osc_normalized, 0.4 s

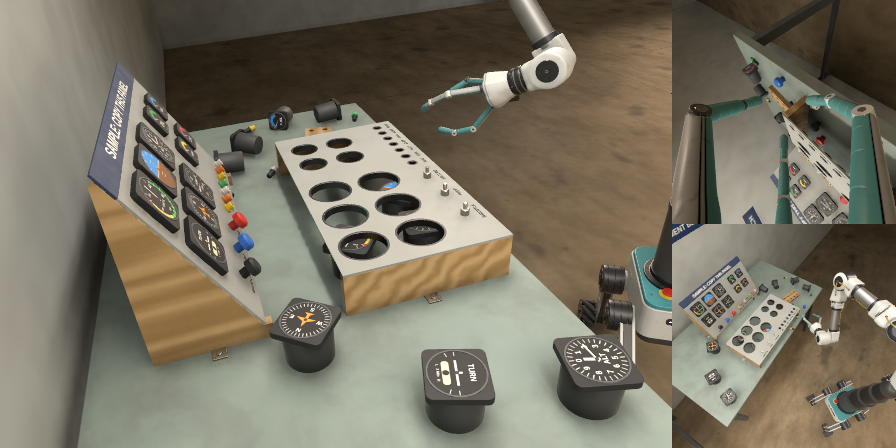R 134 -686 909, -19 -88 -44, 92 1 -40, 76, tips 0 -44 200, 39 22 200, -38 22 199. Base. Camera 1410 -487 1392, -79 -31 -53, -31 95 -8

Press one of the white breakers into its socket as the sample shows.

[0.142, -0.037, -0.064, 0.170, 0.445, 0.171, 0.38, 0.000, 0.066, 0.000, -0.053, -0.035, 0.000, 0.055, -0.031, 0.000, 0.000, 0.000, 0.000]
